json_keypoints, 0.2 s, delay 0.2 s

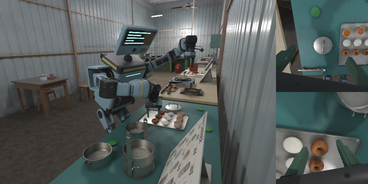R 428 -99 77, -8 10 -99, -80 -60 0, 62. L 498 306 373, 0 0 -100, 0 -100 0, 110. Base. Camera 986 -897 534, -63 72 -28, 76 65 -3
{"right": {"points": [436.8, -110.3, 195.6, 460.2, -74.1, 76.4, 395.2, -123.4, 76.6]}, "left": {"points": [497.6, 305.8, 492.7, 498.1, 241.1, 372.5, 498.1, 371.1, 372.9]}, "base": [0.0, 0.0, 0.000]}

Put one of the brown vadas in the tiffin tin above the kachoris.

{"right": {"points": [427.5, -71.9, 183.8, 448.1, -32.8, 65.0, 385.7, -85.5, 64.9]}, "left": {"points": [497.8, 306.1, 491.7, 498.1, 241.4, 371.5, 498.1, 371.4, 371.9]}}
